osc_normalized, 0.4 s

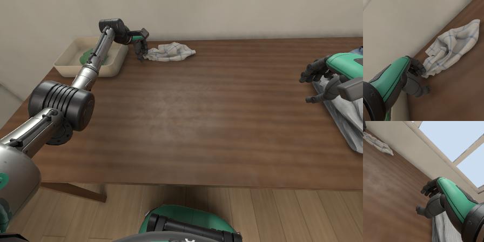R 497 -232 955, 34 6 -94, 92 17 34, 40, tips 15 20 124, 21 74 126, 4 74 125, -13 75 121, -28 77 109. L 768 347 828, 14 0 -99, -99 0 -14, 41, tips 15 -19 124, 21 -75 126, 4 -75 125, -13 -75 122, -28 -78 109. Base. Head 12 45. Camera 156 17 1231, 55 15 -82, 20 -98 -4

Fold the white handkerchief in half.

[0.000, 0.000, 0.000, 0.000, 0.000, 0.000, 0.16, 0.000, 0.000, 0.000, 0.000, 0.000, 0.000, 0.000, 0.000, 0.000, 0.000, 0.000, 0.000, 0.000, 0.000, 0.000, 0.001, 0.002, -0.020, 0.000, 0.000, 0.000, 0.14, 0.000, 0.000, 0.000, 0.000, 0.000, 0.000, 0.000, 0.000, 0.000, 0.000, 0.000, 0.000, 0.000, 0.000, 0.000, 0.000, 0.000, 0.000, 0.000, 0.000]
